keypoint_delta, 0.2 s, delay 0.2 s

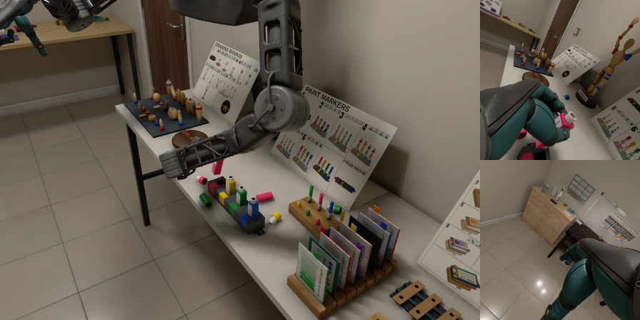R -537 283 889, 0 100 0, -73 0 -68, 96, tips 15 -12 123, 23 106 124, 6 106 125, -10 40 66. L -65 640 1019, 77 48 41, 47 0 -88, 18, tips 15 -28 124, 24 -61 126, 6 -62 125, -10 -42 56. Base. Camera 1585, 1 54 84, 100 -1 0

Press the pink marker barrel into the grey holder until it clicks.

R500500500t500500500i499500500m499500500r500500500 L497545472504451537515452509t503473490i497515494m499512495r500500500 B500500500
